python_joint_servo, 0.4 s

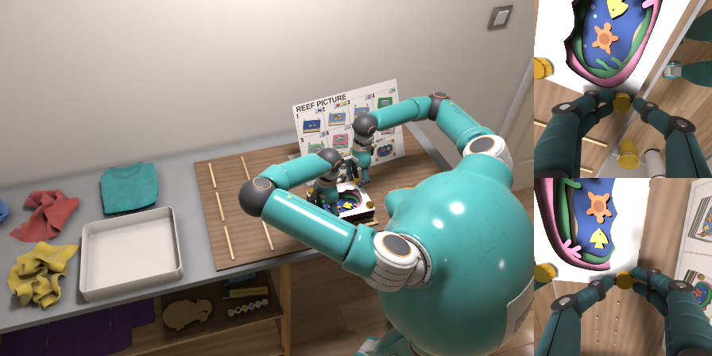R joints 73 57 -55 122 84 -97 100, 379 -152 100, -2 1 -100, 93 -38 -2, 24, tips 0 -21 146, 12 20 146, -12 21 146. L joints 106 45 -90 117 -86 73 -95, 364 43 100, 0 0 -100, -99 14 -1, 25, tips 0 22 146, 12 -21 147, -12 -21 146. Torso joints 468. Base. Camera -181 785 1174, 52 -48 -71, -70 -71 -4
right.servo_j([1.280, 0.995, -0.965, 2.124, 1.466, -1.699, 1.743])
right.gripper.move(0.024)
right.move_thumb(0.000, -0.021, 0.146)
right.move_index(0.012, 0.020, 0.146)
right.move_middle(-0.012, 0.021, 0.146)
left.servo_j([1.854, 0.788, -1.573, 2.044, -1.508, 1.275, -1.664])
left.gripper.move(0.025)
left.move_thumb(0.000, 0.022, 0.146)
left.move_index(0.012, -0.021, 0.147)
left.move_middle(-0.012, -0.021, 0.146)
torso.move(0.468)
base.move(0.000, 0.000, 0.000)

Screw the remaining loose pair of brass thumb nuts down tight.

right.servo_j([1.296, 1.017, -0.991, 2.132, 1.474, -1.674, 0.776])
right.gripper.move(0.026)
right.move_thumb(0.000, -0.022, 0.146)
right.move_index(0.012, 0.021, 0.146)
right.move_middle(-0.012, 0.022, 0.146)
left.servo_j([1.880, 0.781, -1.603, 2.033, -1.488, 1.245, -0.710])
left.gripper.move(0.026)
left.move_middle(-0.012, -0.022, 0.146)
